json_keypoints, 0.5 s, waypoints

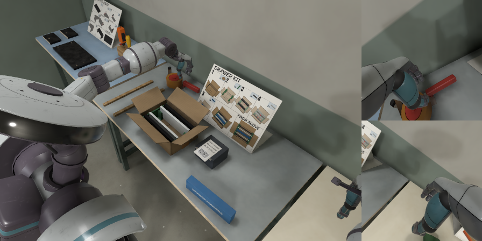R 757 -495 236, 0 2 -100, 100 10 1, 85, tips 21 5 153, 30 110 155, 6 110 155. L 952 550 107, -1 -2 -100, -99 -11 1, 46, tips 21 -25 153, 30 -91 154, 6 -92 155. Base. Camera 93 -436 1009, 45 54 -71, 76 -65 0
{"right": {"points": [757.0, -496.9, 356.3, 705.4, -499.9, 236.1, 809.4, -489.9, 236.6], "thumb": [21.4, 5.3, 153.3], "index": [30.1, 110.4, 154.6], "middle": [5.9, 110.2, 154.6]}, "left": {"points": [953.1, 552.2, 226.9, 918.8, 546.8, 107.4, 984.4, 553.7, 106.5], "thumb": [21.3, -24.9, 153.1], "index": [29.9, -91.0, 154.5], "middle": [6.1, -91.6, 154.6]}, "base": [0.0, 0.0, 0.000]}

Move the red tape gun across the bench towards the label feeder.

{"right": {"points": [756.7, -497.7, 356.4, 704.9, -500.2, 236.2, 809.3, -490.3, 236.7], "thumb": [21.5, 4.9, 153.4], "index": [30.1, 110.6, 154.6], "middle": [5.9, 110.3, 154.6]}, "left": {"points": [962.0, 550.9, 206.5, 928.7, 546.8, 86.6, 995.0, 554.0, 86.5], "thumb": [21.4, -25.2, 153.1], "index": [29.9, -91.7, 154.5]}, "base": [0.1, 0.0, 0.000]}
